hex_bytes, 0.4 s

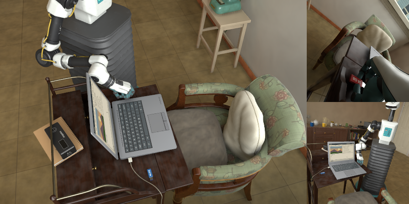R -155 1097 922, 7 99 -10, 99 -6 12, 5, tips 17 32 106, 18 61 108, 6 45 63, -10 43 57, -21 42 52. Camera 1847, -1 78 63, 100 1 0

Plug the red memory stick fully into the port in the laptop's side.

7BA8098027E67627FAFFF800800800800800800800800800800800800800800800
